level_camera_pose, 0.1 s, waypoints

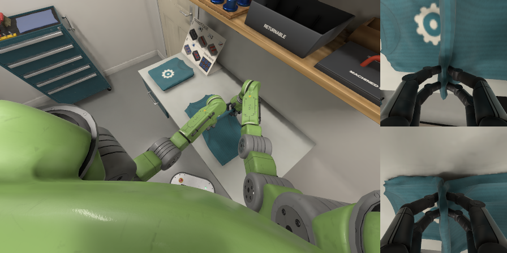R 281 727 476, -7 99 13, 48 15 -87, 5, tips 18 -11 144, 18 9 143, -18 10 144, -18 -9 144. L 101 726 376, -7 99 13, 48 15 -86, 5, tips 18 11 144, 18 -10 144, -18 -10 144, -18 10 144. Base. Camera 829, 0 90 44, 100 0 0
R570682369493599513548515413005t500500500i500500500m500500500r500500500 L525682344493599513548515414005t500500500i500500500m500500500r500500500 B500500500

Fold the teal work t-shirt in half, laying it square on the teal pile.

R568678371492599514548516413000t500524486i500466478m500466478r500534478 L523677347491598517546520414000t500476486i500534478m500535478r500465477
